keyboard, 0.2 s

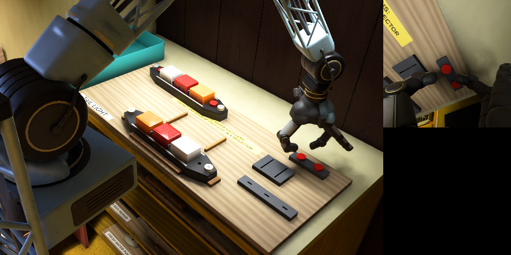R 356 755 932, 4 100 0, 98 -3 20, 37, tips 0 -33 158, 30 120 161, 0 26 160, -30 122 159. Base. Camera 827, 2 60 80, 100 -4 0

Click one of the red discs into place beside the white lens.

> d1 x3 thumb 0 3 0 ring 0 1 -1
